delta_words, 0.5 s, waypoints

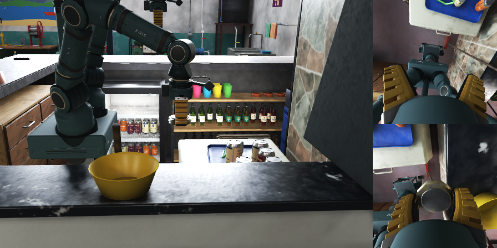R -16 292 977, -2 100 2, 11 2 -99, 62. L -113 48 1432, 0 100 0, 6 0 -100, 87. Camera 1469, 0 30 95, 100 -1 0

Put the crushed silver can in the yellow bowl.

R left 109 down 9 near 171 tipaway 0 close 29 L right 0 open 1
